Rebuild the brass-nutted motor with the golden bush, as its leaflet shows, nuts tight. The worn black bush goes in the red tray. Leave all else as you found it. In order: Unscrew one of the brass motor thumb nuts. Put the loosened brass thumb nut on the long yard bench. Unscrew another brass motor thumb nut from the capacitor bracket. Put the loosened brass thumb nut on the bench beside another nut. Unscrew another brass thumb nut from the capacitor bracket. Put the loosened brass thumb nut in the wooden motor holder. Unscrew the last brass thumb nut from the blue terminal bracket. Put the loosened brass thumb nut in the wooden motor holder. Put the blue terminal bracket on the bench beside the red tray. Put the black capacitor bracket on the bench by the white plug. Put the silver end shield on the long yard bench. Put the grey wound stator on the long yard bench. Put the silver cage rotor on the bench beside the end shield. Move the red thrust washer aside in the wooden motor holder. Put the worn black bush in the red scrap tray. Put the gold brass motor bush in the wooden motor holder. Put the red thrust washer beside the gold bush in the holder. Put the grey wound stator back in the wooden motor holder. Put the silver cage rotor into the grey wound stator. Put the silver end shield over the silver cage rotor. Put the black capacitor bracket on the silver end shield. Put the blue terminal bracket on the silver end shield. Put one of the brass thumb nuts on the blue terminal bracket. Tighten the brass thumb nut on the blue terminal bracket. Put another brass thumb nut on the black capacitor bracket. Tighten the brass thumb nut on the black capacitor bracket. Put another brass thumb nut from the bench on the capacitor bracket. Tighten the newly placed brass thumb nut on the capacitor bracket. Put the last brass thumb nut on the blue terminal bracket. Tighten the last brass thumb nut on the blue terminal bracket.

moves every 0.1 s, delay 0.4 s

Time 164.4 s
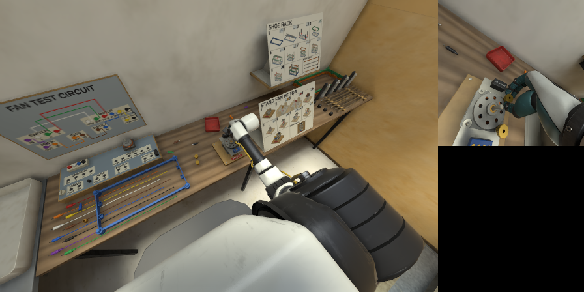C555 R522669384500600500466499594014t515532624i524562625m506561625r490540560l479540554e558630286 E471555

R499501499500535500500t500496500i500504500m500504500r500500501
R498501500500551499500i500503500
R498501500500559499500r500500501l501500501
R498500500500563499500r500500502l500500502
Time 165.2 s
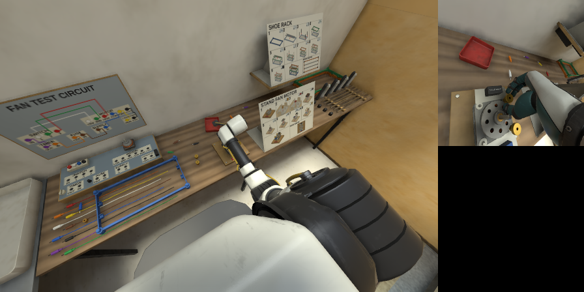C555 R522669385499600500526500596023t515528624i524566626m506566625r491540560l479540554e542633285 E471555

R500499500500534498500r499500502
Rr499500502
Rl500499501
Rr500500501
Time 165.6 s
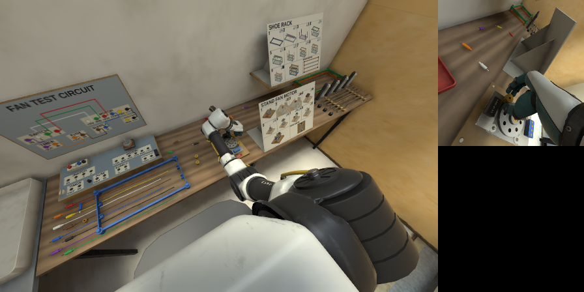C555 R522670385499600500591501541023t515528624i524566626m506566625r491540563l479540557e524626297 E471555

Rt500504500i500496500m500496500r500500501l501499501
Rt501510498i500495499m500495499
R499500499500497500500t500502500i500497500m500498500
R500501499500479501500t501512496i499493498m500494498r500500499l500500499
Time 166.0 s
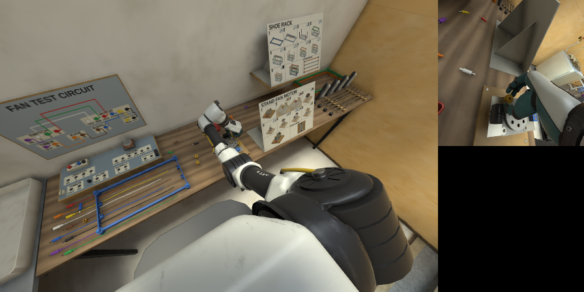C555 R522669385501600501599499512023t515528624i524566626m506566625r490540565l478540558e519620304 E471555

R500501499500456501500t502521492i498489496m500490495r500500497l500500497
R500501498500440500500t503524491i498488496m499488495
R501500498500436500500r500500497
R501500499501435500500t502521492r500500497l501501498
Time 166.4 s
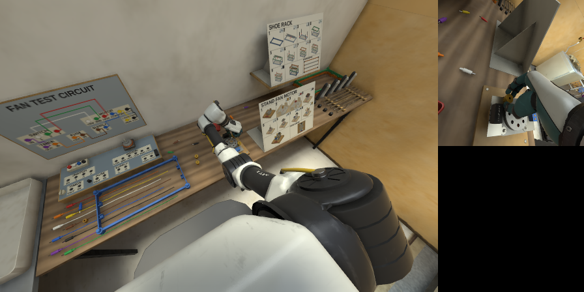C555 R522669385501600500599499514016t515532624i524563625m506563625r490540566l479539559e519620304 E471555

R501500499501435500500t500519493i499490497m500492497l501501498
R500500499501438500500t498516494i499492497m501494497r500500497l501501498
R500500500500441501500t498513496i499493498m501495498r500501497l500500498
R500500500500454501500t497510497i499495498m501496498l500500498
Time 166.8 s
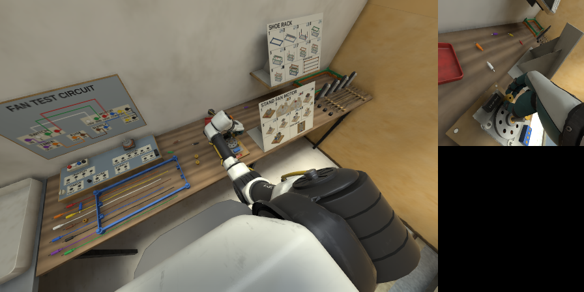C555 R522670385500600499567501574012t517534624i523561625m505560624r490540563l479539557e531631290 E471555

R500499500501476501500t498508498i499496499m500497499r500501497l500500498
R499500500500492501500t498507498l500501498
Rt498507498i499497499r500501498
Rt498506498m500497499r500501499
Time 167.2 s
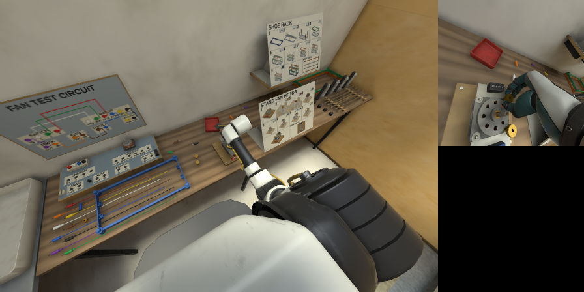C555 R522670384501600500487500599012t516534624i524561625m506561625r490540560l479540554e551632285 E471555

Rt499504498i500498499m500498499
R500500499500501500500t500502500i500499500m500499500
R500500499500505500500t500499500i500501500m500501500r500499501
R499501499500523500500t500497500i500503500m500503500
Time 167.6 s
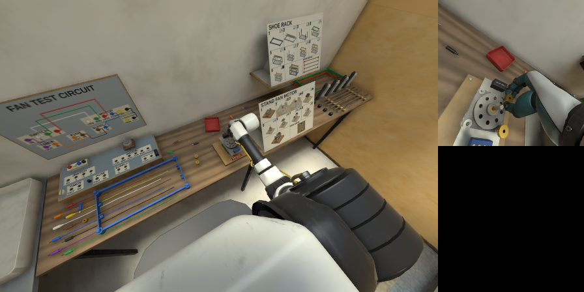C555 R522669384500600500466500594014t515533624i524562625m506562625r490541557l478541552e557630287 E471555

R499501500500542500500t500497500i500503500m500504500
R498501499500555499500m500503500
R498500500500561499500t500498500r500500501l500499501
R498500500500564499500r500499503l500499504
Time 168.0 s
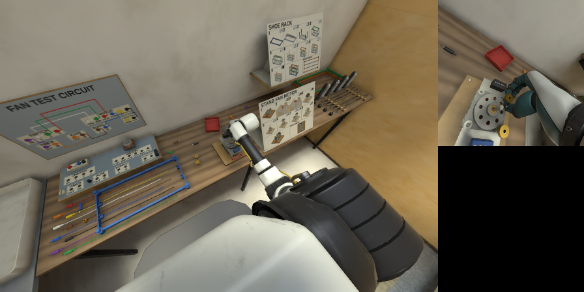C555 R522669384500600500472500596016t515531624i524563625m506563625r490541557l478541551e557630286 E471555

R498500500500565499500i500501500r500501504l500499503
R498500500500565498500r500500504l501498503
R499500500500564498500r500499503l501499504
R499499500500548498500r500499503
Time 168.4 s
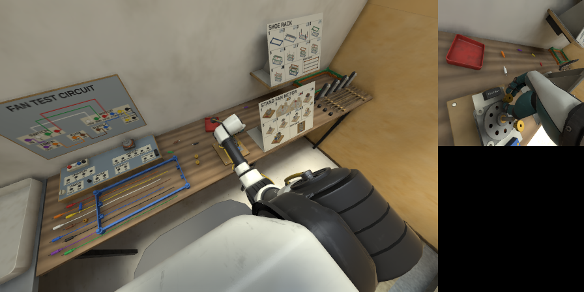C555 R522669385499600500545501590022t515529624i524565625m506566625r490541558l478541552e540633286 E471555

R500499499500524499500l500501503
Rr500500502l500500502
Rr500500502
hold
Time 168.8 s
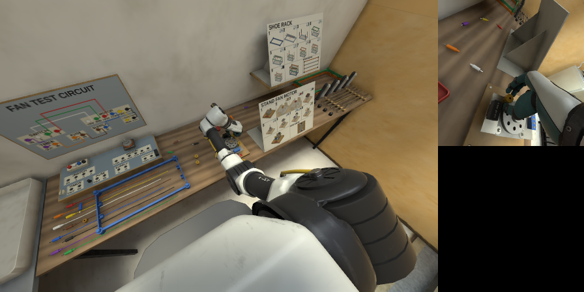C555 R522669385500600501597500524023t515528624i524566625m506566625r491540563l479539557e523624299 E471555

Rt500504500i500495500m500496500
hold
R499501499500491500500t500501500i499499500m500499500
R499501499500469500500t501514496i498494498m500494497r500501499l500500499
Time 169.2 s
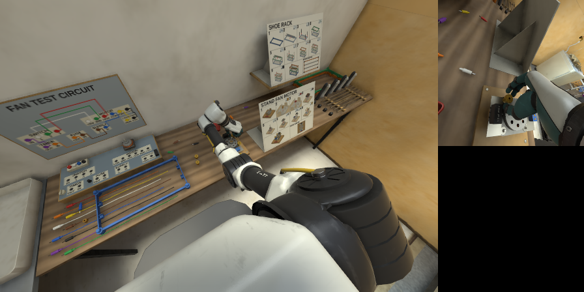C555 R522669385500600501599500512023t515528624i524566625m506566625r491540565l479539559e520620304 E471555

R499501498500448500500t503526490i498488496m500488495r500500497l501500497
R501500498500438500500t504534484i498483493m499484492
R501500499500436500500t503531485r500500497
R501500499501436500500t502530486i497484494m500485493r500500497l501500497
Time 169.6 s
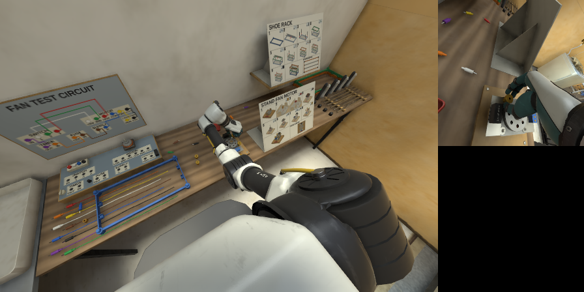C555 R522669385500600500598500521018t515530624i524563625m506563625r491540566l479539560e520621303 E471555

R501499500501436500500t501527488i497486495m501488495
R501499500501439501500t500524490i498488496m501489496r499500497
R500500500500444501500t499518493i498491497m500492497r499500497l500500498
R500499500501463501500t498513496i498494498m500494498
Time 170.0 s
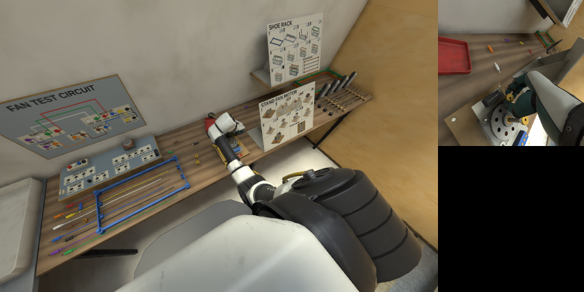C555 R522670384500600499550501586010t517535623i524561624m505560624r491540562l479539557e533631289 E471555

R499499500500483501500t498508498i498496499m500496499r500501498l500501498
R499500500500496501500t497505498i499497499m500497499
Rt498504499i500498500m500498499l500501499
Rt498504499r500502499l500501499
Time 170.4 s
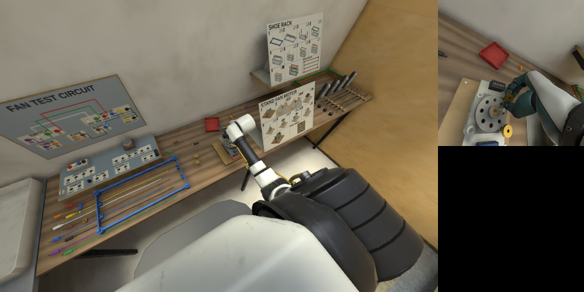C555 R522669384501600500474500597012t517534623i524561625m506561625r490540559l479539553e553632286 E471555

Rt499503500i500499500m500499500r500501500l500501500
R499500500500501500500t500501500i499500500m500499500r500499500l500499500
R499501499500511500500t500498500i499502500m500502500l500499501
R499501499500531500500t500497500i500504500m500504500
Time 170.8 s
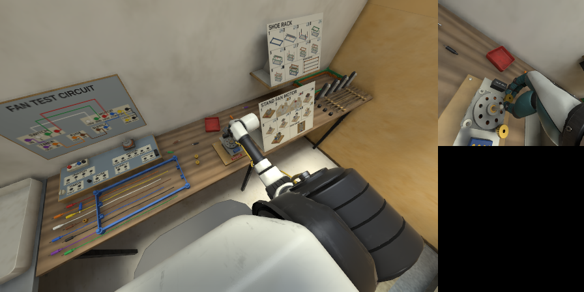C555 R522669384500600500466499594014t515532624i524562625m506562625r490541557l479541552e557630287 E471555

R499501499500548500500
R498501500500559499500m500502500
R498500500500563499500t500498500m500501500r500500503l501500502
R498500500500565499500r500499504
R498500500500566499500r500501505l500499505
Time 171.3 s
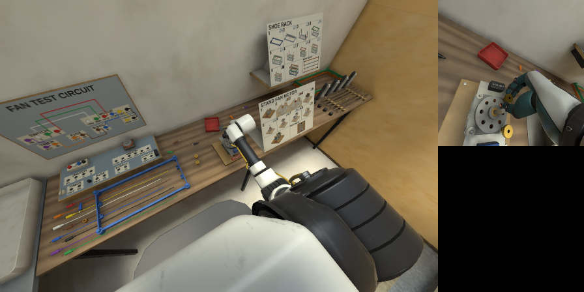C555 R522669384499600500492500600020t515530624i524565626m506565625r490540557l478540552e553632285 E471555

R498500500500566499500r500501504
R499500500500560498500r500501503l500499503
R500499500499538498500l501500502
R500499499499516499500r500500502
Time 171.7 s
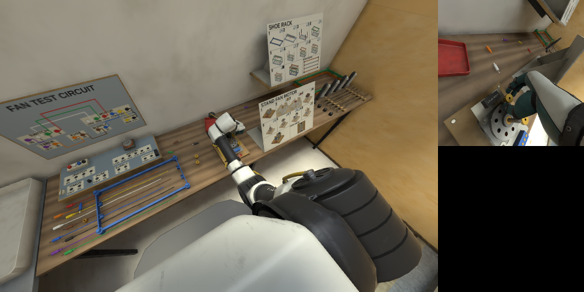C555 R522669385499600500570501572023t515528624i524566626m506566625r490539560l479540554e533631289 E471555

hold
Rl500500501
Rt500501500i500498500m500499500r500500501
R499501499500499500500t500506499i499497499m500497499
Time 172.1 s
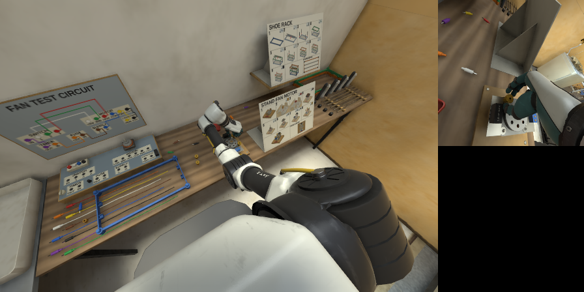C555 R522669385500600500599500513023t515528624i524566626m506566625r491540564l479539558e520621303 E471555

R499501499500498500500t502523493i498488497m500489496r500500498l500501498
R499501499500483500500t500509498i499495499m500496499r499500500l500501500
R500501499500460500500t503524490i498487495m499489495r499500498l500501498
R500501499500443500500t505539479i497478491m499482491r500500497l500500497
R501500499501436500500t505538479i497479491m499483491l501500497
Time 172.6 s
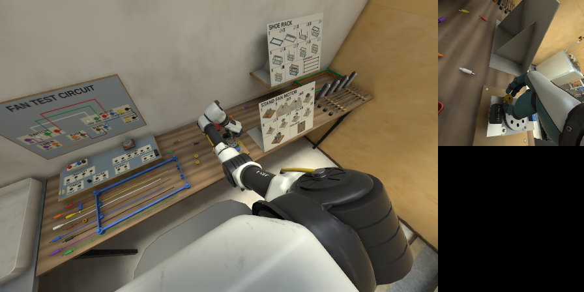C555 R522669385500600500599500513018t515531624i523564625m506564625r491540566l479539559e520620304 E471555

R501500499501435501500t504536481m499484493r500500497l501501498
R501500500501435501500t503533484i497482493m499486494r500500497l501501498
R501500500501437500500t501528488i498485495m501490496l500500498
R500500500501440500500t498522491i499488496m502494497r500501497l500500498
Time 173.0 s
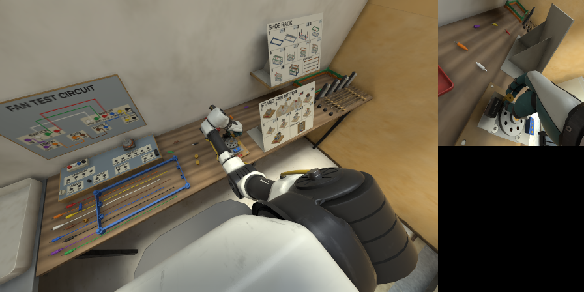C555 R522670385500600499584500554012t516534623i523562625m506560623r490540564l478540557e526628294 E471555

R500500500501450501500t496515495i499491498m501497499r500501497l500500498
R499500500500471501500t495510496i499493498m501499499l500501498
R499500500500489501500t495506498i499495499m501499500r500501498l500501498
Rt495504499i499496499m501500500
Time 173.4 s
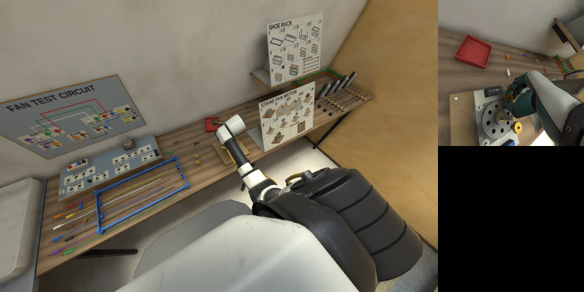C555 R522669384500600500512500599010t519535623i523562625m504559623r490540560l479540554e545633285 E471555

Rt498507498i499495498m500498499r499501499l500501499
Rt499512496i499494498m500496498r499501499
hold
Rt500507498i499496499m500498499
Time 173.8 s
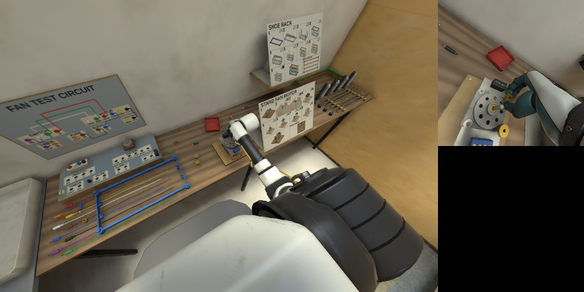C555 R522669384500600500467500594014t515533624i524562625m506562624r490542557l478541551e558630286 E471555

Rt500501500i500499500m500499500
R499500500500509499500t500498500i500502500m500502500r500499500
R499501500500529499500t500496500i500503500m500504500
R499501500500547500500m500503500
R498501499500558500500m500501500
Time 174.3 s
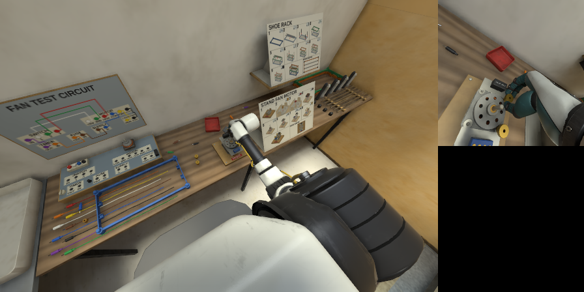C555 R522669384499600500467500594014t514533624i524562625m506562624r490542556l478542551e558630287 E471555

R498500500500563499500t500499500i500501500m500500501r500500502l501498502
R497501500500565499500t500499501m500501501r500499506l500499503
R498500500500565499500i500501500r500499504l501497504
R498500500500565499500t501499500r500500503l500499505
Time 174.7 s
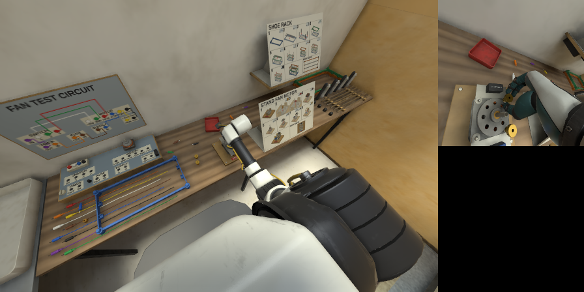C555 R522669385499600500520500598021t514529624i524565625m506565624r490541556l478542551e544633285 E471555

R499499500500561498500r500500502
R499499499500540498500l500500503
R499499499499518499500r500500502
Rr500500502l501500502
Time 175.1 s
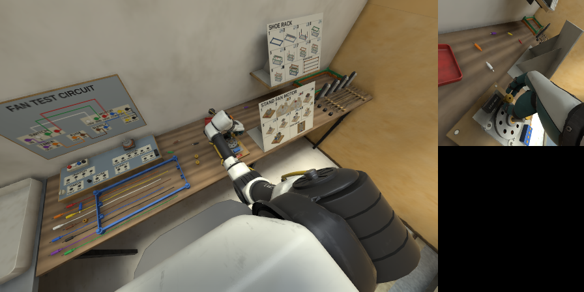C555 R522669385499600500583501556023t514528625i524566625m506566625r490540560l478539554e529629292 E471555

R500500499r500500502
Rr500500502
Rr500500502
Rt500504500i500496500m500496500
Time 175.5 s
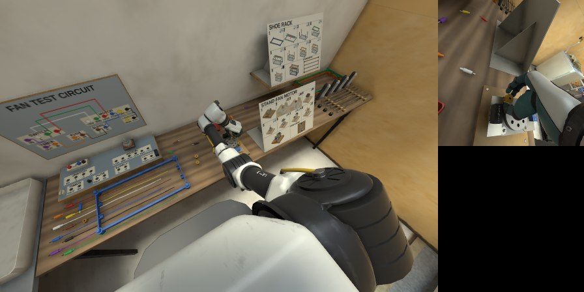C555 R522669385500600500599500512023t515528624i524566625m506566625r490541563l478539558e520620304 E471555

R499501499500499500500
R499501499501495500500i500496500
R499501499501474500500t500504499i499498499m500498499
R500501498500452500500t502517494i498492497m500492496r500500498l500500498
R501500498500439500500t503529488i498486495m499486493r500500497
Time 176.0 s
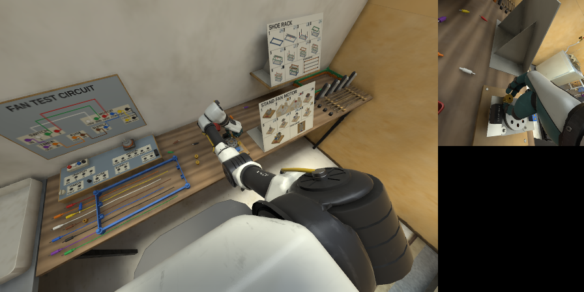C555 R522669385500600500599500512020t515529624i524564625m506564625r490540566l479539559e519620304 E471555

R501500498500436500500t503530486i498484494m499485493l501500497
R501499499501435500500t502531486i497483494m500485493r500500497
R501499500501435500500t501529487i497484494m501487494r500500497l501501498
R500499500501438501500t500526489i497486495m500488495l500500498
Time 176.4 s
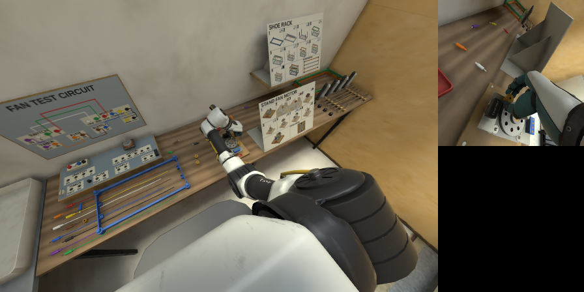C555 R522670385500600500585500553013t516533623i523562625m506561624r490540565l479539558e524626297 E471555

R500499500500443501500t499522491i498489496m499491496r500500497l500500498
R499499500500459501500t498515495i498492498m500494498l500500498
R499499500501480501500t497510497i499495499m501496499r500501497l500501498
Rt496506498i500496499m501498499l500501498
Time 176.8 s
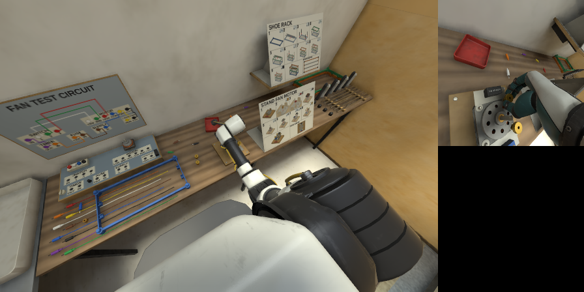C555 R522670384501600500513500599011t518534623i524561625m506560624r490540561l479540556e542633285 E471555

Rt496503499i500498499m500499499r500501498l500501498
Rt497501499i500499499m500500499r500502499l500501499
Rt498502499m500499499r500501501l500500501
Rt499505498i499498499m500497499l500500501
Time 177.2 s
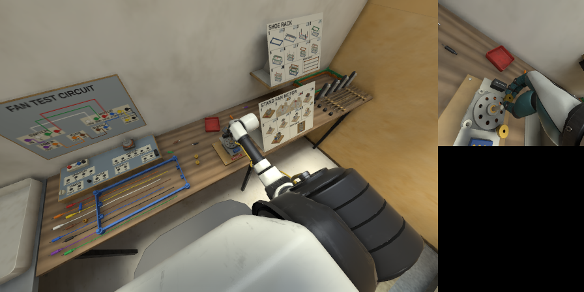C555 R522669384500600501467499594013t516533624i523561625m506561625r490541558l479540553e557630286 E471555

Rt500503500i500499500m500499500r500499500
R500500499500502500500t501500500i500501500m500501500l500500499
R500500499499516500500t501497500i500503500m500503500
R499501499499536500500t500497500i500503500m500503500
R498501500500552499500
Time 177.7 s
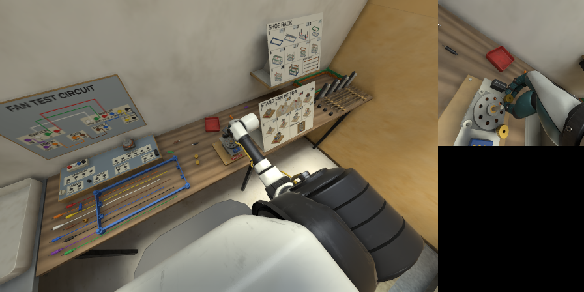C555 R522669384500600501467499594015t514532623i524562625m506562625r490542558l478541553e557630286 E471555

R498501500500561499500m500502500r500500502l500500501
R498501500500564499500t500499500i500501500r500498503l500500503
R498501500500565499500r500499506l501499503
R498501500500565498500l501497504
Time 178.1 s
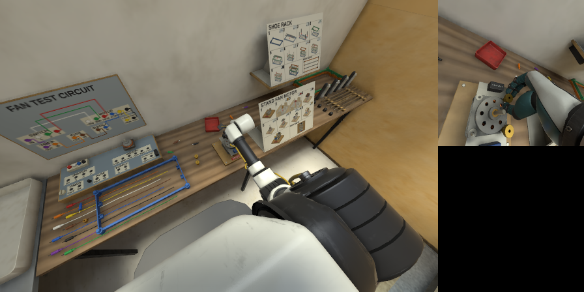C555 R522669384499600500498500600020t514529624i524565625m506564625r490541557l478541552e552632285 E471555

R498500500500565498500l501498503
R499499499500554498500r500500502l501499503
R500499499500531499500r500500502
R500500498r500500502l500500502
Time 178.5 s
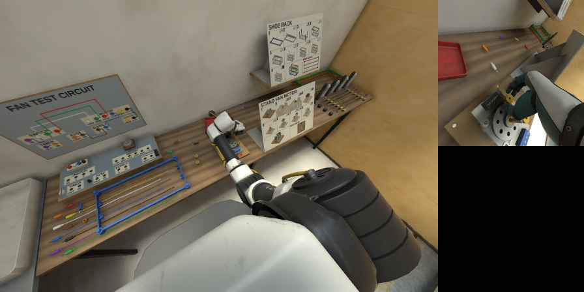C555 R522669385499600500574501567023t514528624i524566625m506566625r490540562l478540555e531631290 E471555

hold
Rt501499500
Rt501503500i500496500m500496500
hold
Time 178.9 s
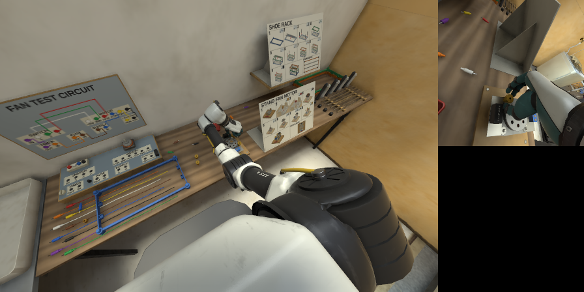C555 R522669385500600501599500513023t514528624i524566625m506566625r490540565l479539558e520621303 E471555

R499501499500496500500
R499501499500477500500t500504499i499498499m500498499
R500501499500454500500t502523491i498489496m500489495r500500498l500501499
R500501498500439500500t505538480i496480492m499481490r500500497l501500497
